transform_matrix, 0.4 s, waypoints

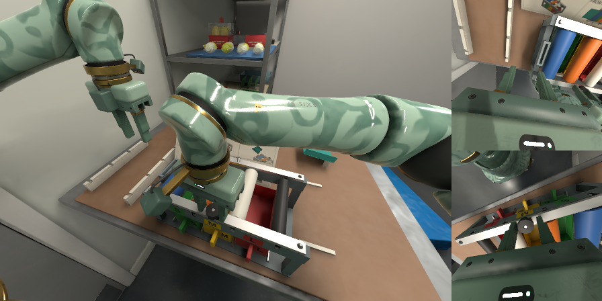R 340 104 171, 0 -1 -100, 15 99 -1, 40. L 420 326 260, -1 0 -100, -4 -100 0, 44. Base. Head 18 39. Camera 193 27 460, 74 24 -63, 31 -95 0
right matrix: -0.988 0.152 0.003 0.340 0.152 0.988 -0.009 0.104 -0.004 -0.008 -1.000 0.171; gripper: 0.040
left matrix: 0.999 -0.043 -0.006 0.420 -0.043 -0.999 -0.003 0.326 -0.006 0.003 -1.000 0.260; gripper: 0.044
base: 0.000 0.000 0.000
head: 0.315 0.679

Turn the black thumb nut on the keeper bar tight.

right matrix: -0.751 -0.661 0.000 0.341 -0.661 0.751 -0.002 0.104 0.001 -0.002 -1.000 0.171
